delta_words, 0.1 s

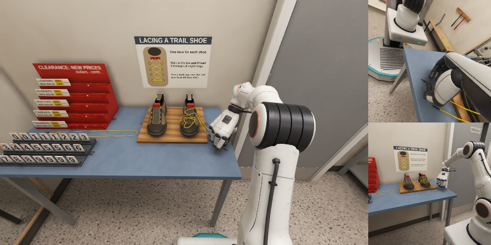R 198 582 512, -1 100 -1, -70 -2 -72, 3, tips 24 49 154, 25 85 157, 9 62 105, -14 57 94, -30 56 85. Base. Camera 587, 0 63 78, 100 0 0

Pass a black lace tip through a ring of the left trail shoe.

R right 1 down 9 away 1 tipaway 0 open 1t501500500i500500499m500500500r500500500l501500500
